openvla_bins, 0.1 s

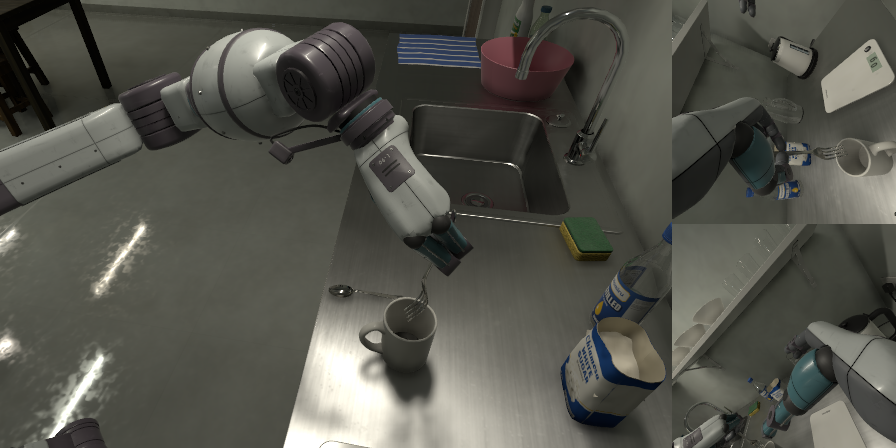R -1 168 213, 50 -40 77, 86 33 -39, 119, tips 21 -14 152, 30 130 154, 6 130 155. L 133 30 534, 55 50 66, -32 -60 73, 0, tips 24 -44 133, 27 -68 136, 8 -54 88. Camera 637, 0 -73 -68

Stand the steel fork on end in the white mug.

128 128 128 128 128 128 255 128 128 128 128 128 128 128 128 128 129 134 135 126 126 131 1 128 128 128 128 128 128 128 127 127
